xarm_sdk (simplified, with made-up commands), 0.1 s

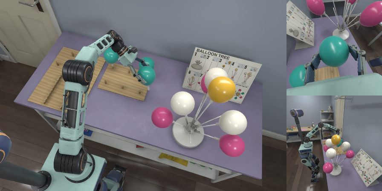R 588 -168 276, -16 -77 -61, -98 5 20, 96. Base. Camera -66 -295 1225, 48 10 -87, 28 -96 5
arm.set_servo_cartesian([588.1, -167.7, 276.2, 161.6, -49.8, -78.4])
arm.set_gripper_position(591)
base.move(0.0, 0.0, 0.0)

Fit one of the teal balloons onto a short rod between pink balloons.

arm.set_servo_cartesian([581.9, -214.6, 295.2, 154.0, -53.6, -70.9])
arm.set_gripper_position(562)
base.move(0.0, 0.2, 0.0)
